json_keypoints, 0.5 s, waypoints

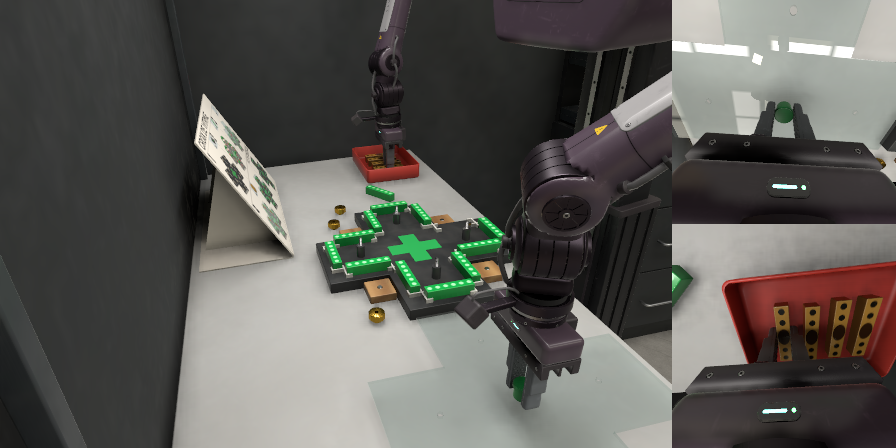R 138 -489 21, -1 0 -100, -23 -97 0, 17. L 385 310 38, 0 0 -100, -20 -98 0, 25. Base. Camera 747 624 511, -32 -82 -46, -92 39 -6
{"right": {"points": [138.3, -489.0, 141.0, 141.9, -471.2, 20.9, 133.5, -507.1, 21.0]}, "left": {"points": [384.4, 309.2, 158.5, 380.1, 287.6, 38.4, 389.0, 331.8, 38.6]}, "base": [0.0, 0.0, 0.000]}

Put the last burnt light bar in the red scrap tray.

{"right": {"points": [137.6, -488.3, 141.2, 142.5, -465.8, 21.1, 131.8, -511.4, 21.2]}, "left": {"points": [383.8, 309.5, 160.4, 382.1, 299.8, 40.3, 386.1, 319.9, 40.4]}, "base": [0.0, -0.1, 0.000]}
